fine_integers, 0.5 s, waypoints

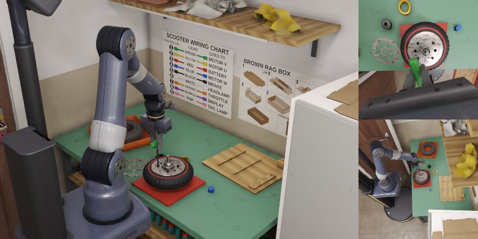R 389 131 182, 1 0 -100, 27 -96 0, 15. Base. Camera -595 -1011 1060, 62 64 -45, 72 -70 -1
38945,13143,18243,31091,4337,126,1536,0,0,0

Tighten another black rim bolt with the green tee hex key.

39095,13370,18097,28344,-13666,82,0,17,-5,-1
